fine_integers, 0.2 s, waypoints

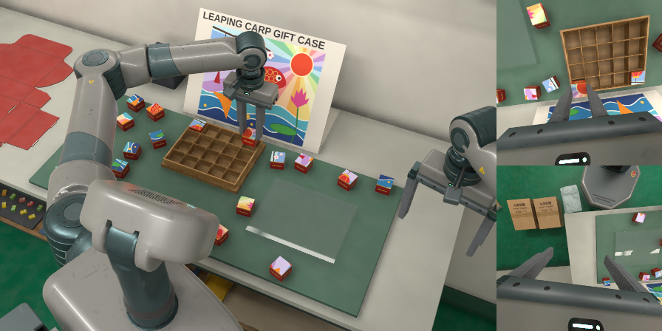R 579 -160 1051, -1 0 -100, -12 99 0, 128. L 626 389 889, 0 0 -100, -34 94 0, 35. Base. Camera -91 -339 1921, 46 47 -75, 71 -70 -1
57878,-16020,105088,1917,-31305,19,12800,62575,38886,88919,-5407,30937,-67,3535,0,0,0

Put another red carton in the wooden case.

57877,-15969,105073,1917,-31307,19,12800,62669,38963,88485,-5546,30922,71,3052,-34,42,3
